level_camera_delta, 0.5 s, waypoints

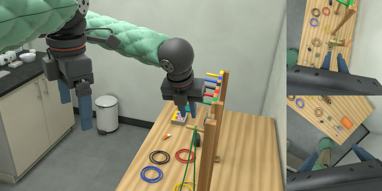R -135 277 474, 0 100 0, 54 0 -84, 110. L 134 410 686, 26 93 27, 91 -15 -38, 20. Camera 1799, 0 46 89, 100 0 0

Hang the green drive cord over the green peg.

R500500500500500500500 L528592527
